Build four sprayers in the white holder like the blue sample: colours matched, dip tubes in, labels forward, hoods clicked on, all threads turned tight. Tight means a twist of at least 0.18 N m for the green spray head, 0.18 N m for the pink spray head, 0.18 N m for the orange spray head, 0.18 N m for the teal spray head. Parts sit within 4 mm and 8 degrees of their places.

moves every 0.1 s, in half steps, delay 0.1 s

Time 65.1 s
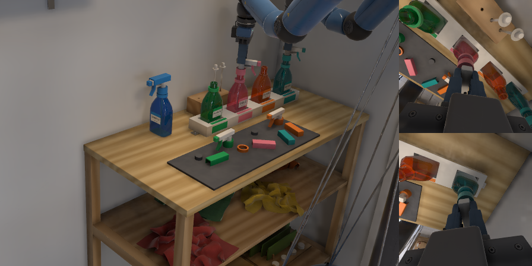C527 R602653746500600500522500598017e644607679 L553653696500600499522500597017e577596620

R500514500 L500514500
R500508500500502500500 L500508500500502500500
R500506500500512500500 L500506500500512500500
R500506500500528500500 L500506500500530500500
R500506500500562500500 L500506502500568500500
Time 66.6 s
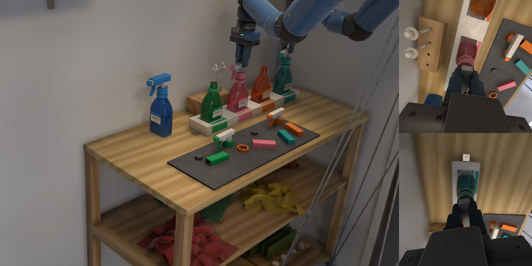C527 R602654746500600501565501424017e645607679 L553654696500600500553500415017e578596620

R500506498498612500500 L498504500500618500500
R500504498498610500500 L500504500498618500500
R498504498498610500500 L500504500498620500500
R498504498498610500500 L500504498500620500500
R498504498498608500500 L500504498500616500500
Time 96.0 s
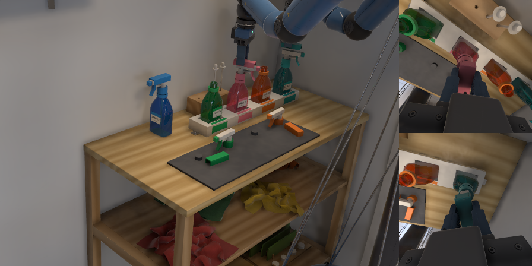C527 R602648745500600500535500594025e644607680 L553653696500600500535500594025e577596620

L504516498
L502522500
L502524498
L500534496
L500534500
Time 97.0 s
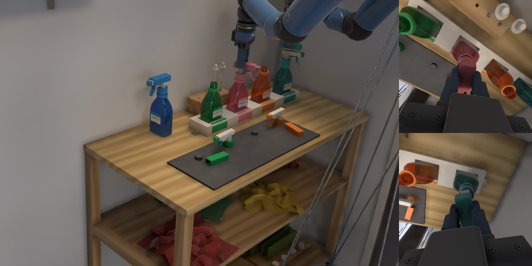C527 R602648746500600500535500594025e644607680 L553655696500600500536500593025e578597620

L500488500500508500500
L502490498
hold
hold
L500500500500500500500
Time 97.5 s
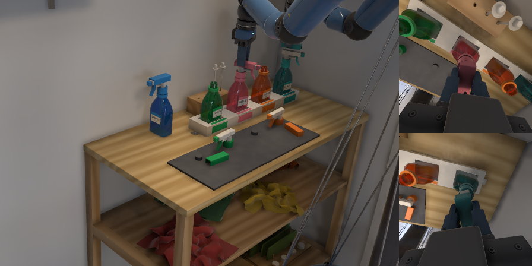C527 R602648745500600500535500594025e644607680 L553653696500600500539500592025e578597620

hold
R500502500500498496500
R500504502499496492500
R500504502497496492500
R500508500
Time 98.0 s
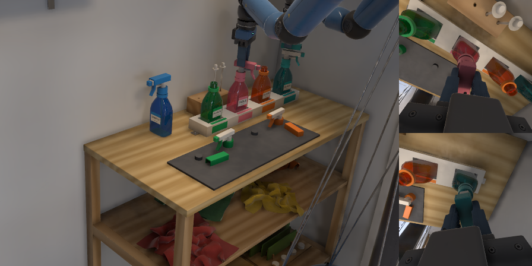C527 R602649746504600499533500595025e643605681 L553653696500600500539500592025e578597620

R500512500500498498500 L500498500
R500516500
R502514498 L500500500500510500500
R504510498 L500504500500526500500
R504512498 L500506498500536500500
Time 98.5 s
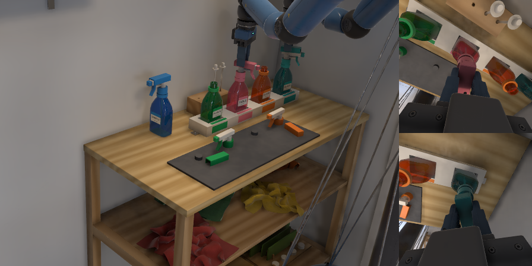C527 R602652746505600499532500595025e643606681 L553654696500600500547500588025e578596620

R502520500 L500506498500540500500
R500524500 L500506498500540500500
R500524500 L498504498500538500500
R502530498 L498504500500528500500
L500504502498516500500
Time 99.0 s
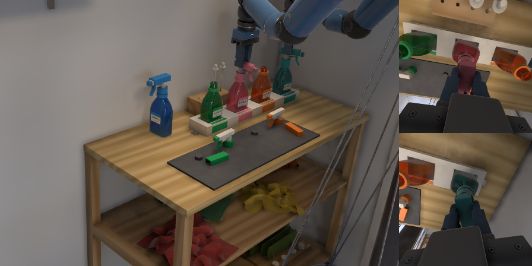C527 R602655746503600500532499595025e644606680 L553654695500600501572499569025e578597619

R504522498 L500504504
R502506498
R502494498496504496500
R502486498496508496500
R502484496498508496500
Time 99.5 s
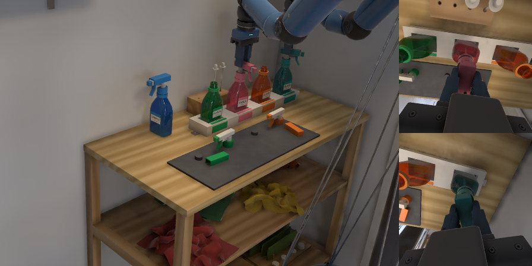C527 R602654746503600499534500594025e644606680 L553654696500600499574500568025e578596620

hold
hold
hold
hold
L500504500500500500510
L500504500500500500509
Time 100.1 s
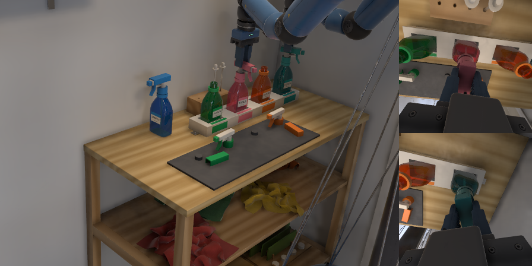C527 R602652746503600500536499593025e644606680 L553654696500600500574500568025e578597620

hold
hold
hold
hold
R504500496496510496500 L500484500
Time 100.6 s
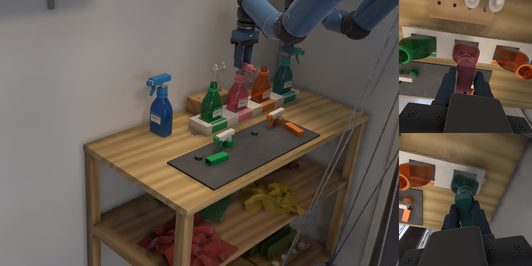C527 R602652746504600500537499593025e644606680 L553655696500600499574500567034e578597620

R504504496496528498500 L500460498
R504506496496540498500 L487454511507504507500
R502506494496542496500 L465468533517512515500
R502506494496542496500 L439494555526518522493
R502504496496542498500 L418520574536522527500
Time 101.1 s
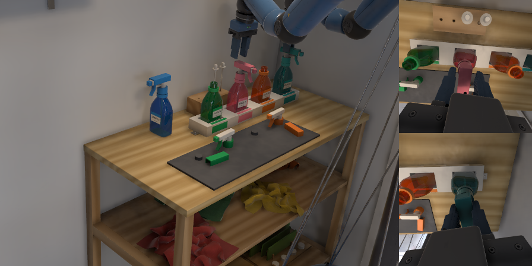C527 R602653745503600498563499577025e644606680 L546647703491599512579500561034e577596620

R502504496496534498500 L418534574538522527500
L435536559534518523500
L459526535523512514500
L483514513511506507500
hold
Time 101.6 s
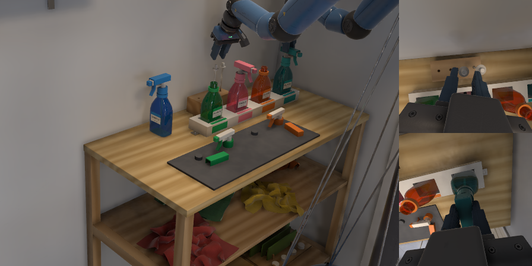C527 R602653745503600498573500568025e644606680 L531655715478590538587500549027e573595619

R502504498
hold
hold
hold
L498520502
L498540502
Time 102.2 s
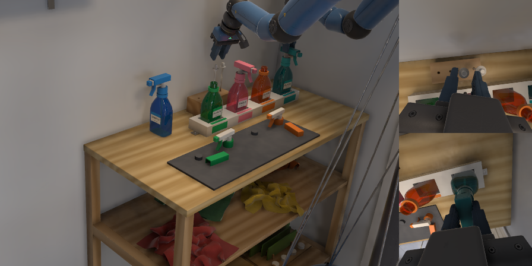C527 R602653745503600498573500568025e644606681 L531656716478590538587500549027e573595619

L500544500
R502504496496502498510 L500536500500500498481
R502504496496502498509 L500520500
L500506500500500500500
hold
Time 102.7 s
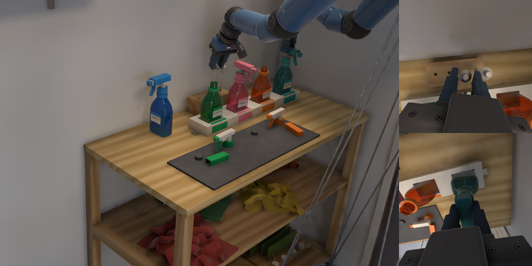C527 R603654745503600496574500568035e644606681 L531664716479590538587500550027e572593621

hold
R500498500500502500500
R500494500 L500494498
R500472500 L500466498
R494452500502498500500 L500432500
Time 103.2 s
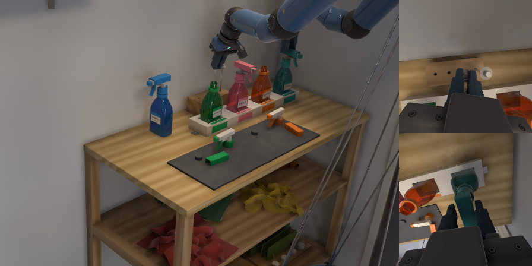C527 R603651745504600496574500567034e643606681 L531661716479590538587500550011e573595620

R469452489506498504500 L498406496
R440464477511496511493 L495396484500498502500
R412484467515494515500 L482408450500494502500
R395500461517494515500 L469424415500492502500
R387512459517492517500 L462442393500492502500
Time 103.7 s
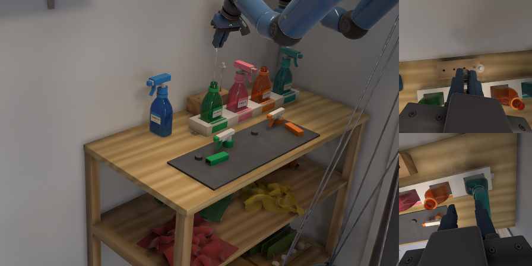C527 R584644739494600507571500570027e638606676 L528637706476590537585501552011e573601612

R383518458517492517500 L461452383500492502500
R387520459516494519500 L468462379500492502500
R389522461518494520500 L474468378500492500500
R389528461516492519500 L486476374498490498500
R393528463516492519500 L498484375498490498500
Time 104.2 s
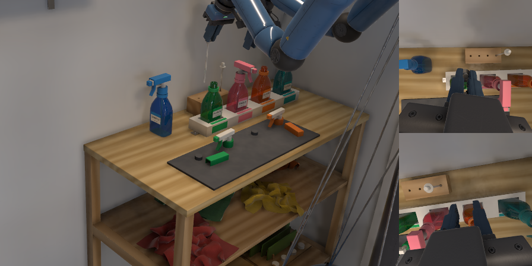C527 R556649729478595520567499574027e630606668 L520626676473589536581501558011e574613594

R412528469515494517500 L505490392498494498500
R436522477511496513500 L509496416498494496500
R465514487 L506500454
hold
R500502504500500502500
